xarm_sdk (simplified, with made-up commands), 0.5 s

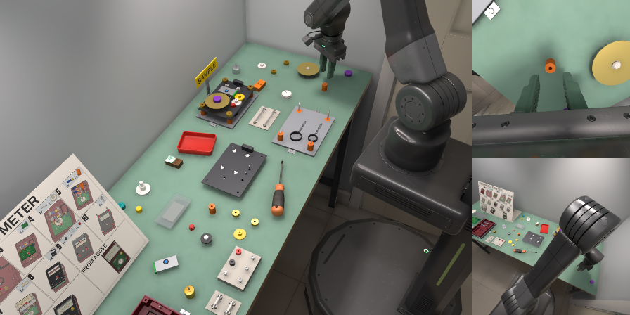R 440 -213 78, 0 0 -100, 91 -41 0, 32. Base. Camera -84 889 947, 45 -51 -73, -79 -61 -5
arm.set_servo_cartesian([439.8, -213.2, 77.8, -179.8, -0.1, 65.5])
arm.set_gripper_position(244)
base.move(0.0, 0.0, 0.0)

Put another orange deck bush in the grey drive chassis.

arm.set_servo_cartesian([439.5, -210.9, 62.1, -179.8, -0.1, 65.5])
base.move(-0.1, 0.2, 0.0)
